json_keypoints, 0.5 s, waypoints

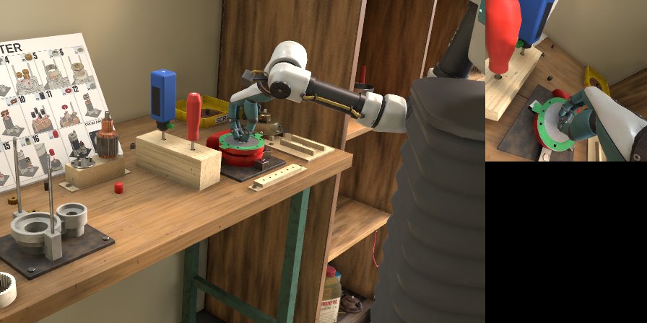R 465 -345 68, 0 -1 -100, 77 -63 0, 7, tips 16 35 125, 24 56 125, 6 57 126, -10 42 60, -22 40 54. Base. Camera 335 988 557, 9 -92 -38, -99 -12 7
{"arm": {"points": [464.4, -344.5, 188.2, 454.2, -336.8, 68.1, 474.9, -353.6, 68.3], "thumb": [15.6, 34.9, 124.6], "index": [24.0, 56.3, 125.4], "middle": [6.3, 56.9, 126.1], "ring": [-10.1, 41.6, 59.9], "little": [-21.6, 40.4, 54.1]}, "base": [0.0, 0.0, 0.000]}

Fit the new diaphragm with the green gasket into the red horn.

{"arm": {"points": [465.3, -350.4, 188.6, 457.6, -344.4, 68.5, 472.9, -357.2, 68.6], "thumb": [15.1, 41.1, 122.9], "index": [23.1, 54.9, 125.2], "middle": [6.0, 51.9, 124.0], "ring": [-10.2, 41.8, 59.8], "little": [-21.3, 40.3, 55.6]}, "base": [-0.6, 0.3, 0.000]}
